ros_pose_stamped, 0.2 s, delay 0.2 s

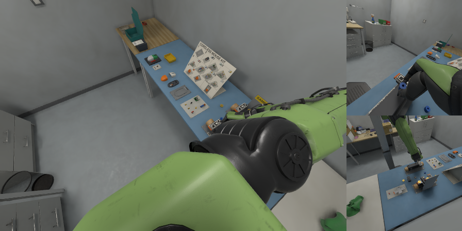R 172 -474 155, -9 33 -94, 93 36 4, 6, tips 15 32 124, 16 60 125, 7 45 63, -10 43 56. Base. Camera 104 -36 840, 40 -26 -88, -54 -84 0
pose: {position: {x: 0.1722, y: -0.4743, z: 0.1547}, orientation: {x: -0.555, y: -0.814, z: -0.115, w: 0.132}}
gripper: {position: 0.0059}
thumb: {thumb_x: 0.0152, thumb_y: 0.0316, thumb_z: 0.1241}
index: {index_x: 0.0158, index_y: 0.0600, index_z: 0.1250}
middle: {middle_x: 0.0066, middle_y: 0.0451, middle_z: 0.0629}
ring: {ring_x: -0.0102, ring_y: 0.0427, ring_z: 0.0557}
base: {forward: 0.0000, left: 0.0000, turn_left: 0.000}

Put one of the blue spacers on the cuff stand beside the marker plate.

pose: {position: {x: 0.1702, y: -0.4677, z: 0.1560}, orientation: {x: -0.539, y: -0.823, z: -0.118, w: 0.134}}
gripper: {position: 0.0000}
thumb: {thumb_x: 0.0160, thumb_y: 0.0436, thumb_z: 0.1204}
index: {index_x: 0.0175, index_y: 0.0485, index_z: 0.1212}
ring: {ring_x: -0.0101, ring_y: 0.0428, ring_z: 0.0557}
